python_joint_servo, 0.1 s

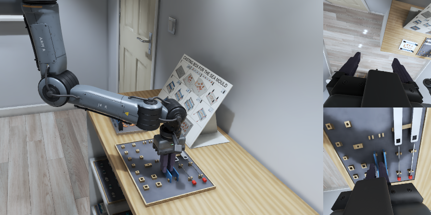R joints 1 3 35 85 -35 -87 -89, 380 -439 45, 0 0 -100, 100 -1 0, 14. L joints 153 49 -142 106 -83 35 131, 440 374 555, 0 0 -100, 0 -100 0, 94. Torso joints 726. Base. Camera -6 -1152 665, 39 81 -44, 91 -40 8
right.servo_j([0.015, 0.044, 0.604, 1.491, -0.617, -1.519, -1.554])
right.gripper.move(0.014)
left.servo_j([2.674, 0.857, -2.478, 1.852, -1.443, 0.616, 2.289])
left.gripper.move(0.094)
torso.move(0.726)
base.move(0.000, 0.000, 0.000)

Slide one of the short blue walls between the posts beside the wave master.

right.servo_j([0.010, 0.056, 0.591, 1.472, -0.610, -1.497, -1.547])
